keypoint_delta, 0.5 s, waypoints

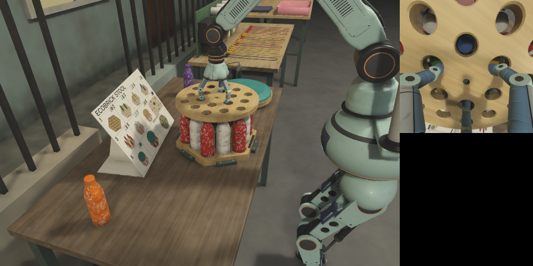R 47 513 1062, 0 100 0, -33 0 -94, 87, tips 0 -53 146, 45 26 146, -43 25 147. Base. Camera 724, -2 54 84, 100 4 0

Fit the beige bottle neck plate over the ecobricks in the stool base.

R500508500496500485505500513t500536491i454475482m545476481 B500500500
